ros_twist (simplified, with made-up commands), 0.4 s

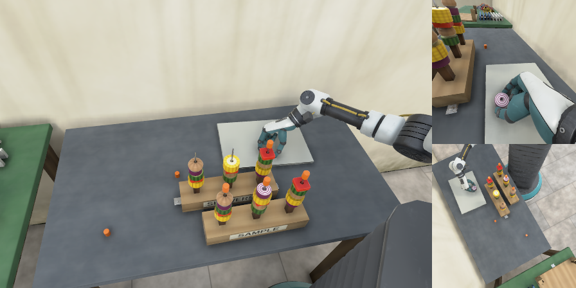R 442 -377 29, -9 51 -86, 99 17 0, 20, tips 15 21 124, 15 70 125, 6 43 74, -10 40 66, -21 39 59. Base. Camera 327 265 791, 29 -58 -76, -87 -48 4

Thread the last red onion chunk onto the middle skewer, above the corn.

twist: {linear: {x: 0.008, y: 0.033, z: 0.110}, angular: {x: 0.00, y: 0.00, z: 0.04}}
gripper: {position: 0.004}
thumb: {thumb_x: 0.002, thumb_y: 0.007, thumb_z: -0.001}
index: {index_x: 0.002, index_y: -0.009, index_z: -0.003}
middle: {middle_x: 0.000, middle_y: 0.000, middle_z: -0.009}
ring: {ring_x: 0.000, ring_y: 0.000, ring_z: -0.009}
little: {little_x: 0.001, little_y: 0.000, little_z: -0.008}
cmd_vel: {linear: {x: 0.000, y: 0.000}, angular: {z: 0.000}}
